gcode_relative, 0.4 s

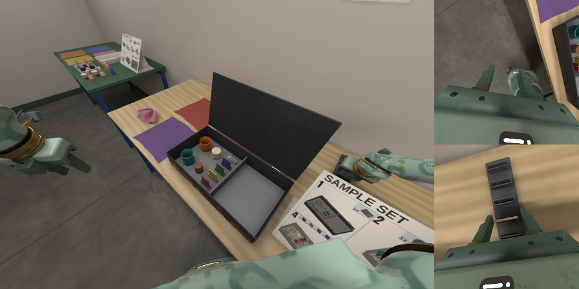R 337 -654 58, 30 -43 -85, -82 -57 0, 59. L 431 335 261, 17 -2 -99, -8 -100 0, 50. Base. Head -12 48. Camera 129 -16 615, 65 -14 -74, -21 -98 0

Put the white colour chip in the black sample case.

T1 G91 G1 X0.3 Y0.0 Z-7.8
